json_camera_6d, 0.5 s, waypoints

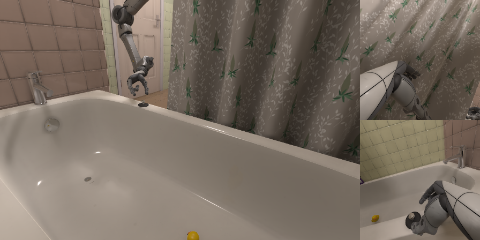R -211 -145 915, 39 88 -28, -83 19 -53, 34, tips 13 15 134, 16 84 135, 7 47 81, -11 43 72. L 258 -159 894, -99 15 -2, -2 0 100, 104, tips 9 10 133, 25 -112 135, 7 -113 135, -11 -113 131. Camera 766, 5 -91 -41
{"right": {"position": [-0.211, -0.145, 0.915], "rotation": [0.412, -0.435, -0.800, -0.825, 0.193, -0.530], "gripper": 0.034, "thumb": [0.013, 0.015, 0.134], "index": [0.016, 0.084, 0.135], "middle": [0.007, 0.047, 0.081], "ring": [-0.011, 0.043, 0.072]}, "left": {"position": [0.258, -0.159, 0.894], "rotation": [-0.152, -0.988, -0.007, -0.024, -0.003, 1.000], "gripper": 0.104, "thumb": [0.009, 0.010, 0.133], "index": [0.025, -0.112, 0.135], "middle": [0.007, -0.113, 0.135], "ring": [-0.011, -0.113, 0.131]}}

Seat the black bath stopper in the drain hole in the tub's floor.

{"right": {"position": [-0.198, -0.102, 0.901], "rotation": [0.418, -0.424, -0.803, -0.826, 0.192, -0.531], "gripper": 0.025, "thumb": [0.014, 0.020, 0.134], "index": [0.016, 0.075, 0.135], "middle": [0.007, 0.047, 0.081], "ring": [-0.011, 0.044, 0.071]}, "left": {"position": [0.258, -0.159, 0.894], "rotation": [-0.151, -0.988, -0.007, -0.025, -0.003, 1.000], "gripper": 0.104, "thumb": [0.009, 0.010, 0.133], "index": [0.025, -0.112, 0.135], "middle": [0.007, -0.113, 0.135], "ring": [-0.011, -0.113, 0.131]}}
